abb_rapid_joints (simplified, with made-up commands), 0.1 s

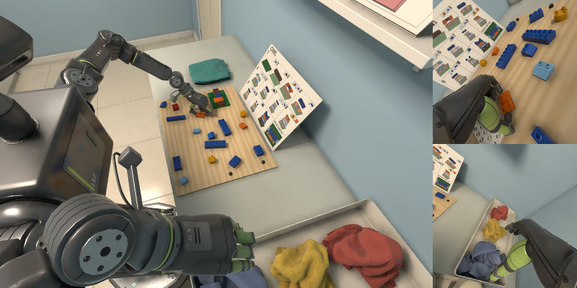R joints 3 124 27 128 -74 64 -127, 369 -261 414, 0 0 -100, 100 0 0, 96, tips 15 -12 123, 21 106 124, 4 106 125, -13 107 122, -28 104 102. L joints 44 84 -81 93 105 -18 -31, 403 447 7, 0 -1 -100, -92 40 -1, 32, tips 15 -14 108, 15 -80 109, 6 -43 75, -10 -40 66, -21 -39 59. Torso joints 437. Base. Camera 377 -349 820, 7 59 -80, 99 -16 -3
T_ROB_R: MoveAbsJ [2.7,124.4,26.9,128.3,-74.0,63.8,-127.5], v10, fine, tool0;
T_ROB_R: g_MoveTo 96.0;
T_ROB_R: Set_thumb [14.9,-12.0,123.1];
T_ROB_R: Set_index [21.1,105.6,124.2];
T_ROB_R: Set_middle [3.9,106.3,125.3];
T_ROB_R: Set_ring [-12.5,106.7,121.6];
T_ROB_R: Set_little [-28.2,104.4,102.2];
T_ROB_L: MoveAbsJ [43.9,83.6,-81.0,93.2,105.5,-18.3,-31.4], v10, fine, tool0;
T_ROB_L: g_MoveTo 32.0;
T_ROB_L: Set_thumb [15.3,-14.5,108.0];
T_ROB_L: Set_index [15.5,-79.6,108.9];
T_ROB_L: Set_middle [6.0,-43.4,74.5];
T_ROB_L: Set_ring [-10.0,-40.2,66.3];
T_ROB_L: Set_little [-21.3,-39.2,59.2];
Set_torso [436.8];
Set_base [0.0,0.0,0.0];

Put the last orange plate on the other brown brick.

T_ROB_R: MoveAbsJ [2.6,124.5,27.0,128.2,-73.9,63.7,-127.5], v10, fine, tool0;
T_ROB_L: MoveAbsJ [43.6,83.2,-81.2,92.8,105.5,-18.1,-31.6], v30, fine, tool0;
T_ROB_L: g_MoveTo 33.2;
T_ROB_L: Set_thumb [15.3,-13.5,108.9];
T_ROB_L: Set_index [15.2,-79.9,109.4];
T_ROB_L: Set_middle [6.1,-43.4,74.2];
T_ROB_L: Set_ring [-10.0,-40.2,66.5];
T_ROB_L: Set_little [-21.1,-39.3,59.1];
Set_base [0.0,-0.1,0.0];
